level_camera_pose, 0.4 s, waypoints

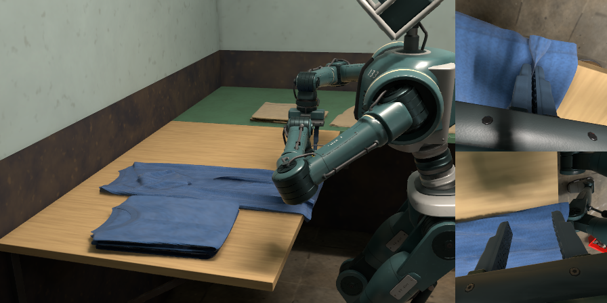R 233 590 1732, -2 100 -6, 97 1 -22, 49. L 182 661 1479, 0 100 -2, -22 -2 -98, 2. Base. Camera 1489, -1 33 94, 100 3 0
R558648683498600494597501478049 L545665620500600498478498402002 B500500500

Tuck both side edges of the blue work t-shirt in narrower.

L547664624500600498478498402000
